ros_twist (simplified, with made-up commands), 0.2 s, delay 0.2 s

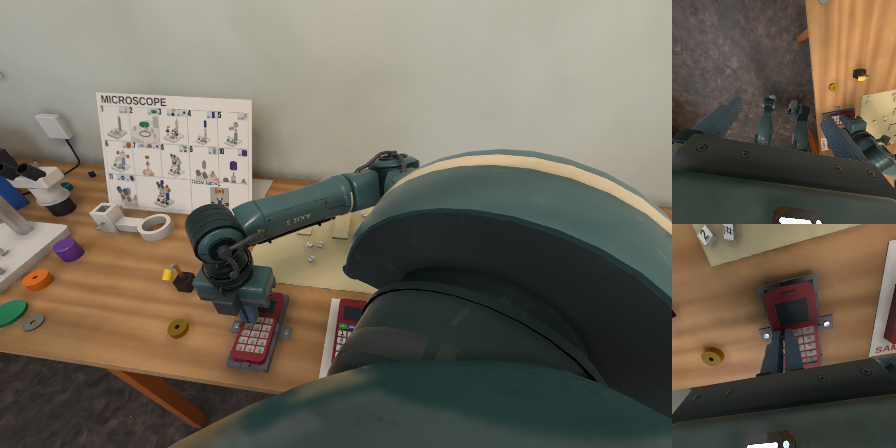R 346 -199 823, 1 0 -100, -90 -44 0, 5. L 470 97 1120, 0 0 -100, 0 -100 0, 110. Base. Head -57 43. Camera 73 -69 1287, 40 -61 -68, -84 -55 0

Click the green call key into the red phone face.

right_twist: {linear: {x: 0.012, y: -0.064, z: 0.096}, angular: {x: 0.03, y: 0.01, z: -0.17}}
right_gripper: {position: 0.007}
left_twist: {linear: {x: 0.000, y: 0.000, z: 0.000}, angular: {x: 0.00, y: 0.00, z: 0.00}}
left_gripper: {position: 0.110}
cmd_vel: {linear: {x: 0.000, y: 0.000}, angular: {z: 0.00}}
head: {pan: 0.00, tilt: 0.00}
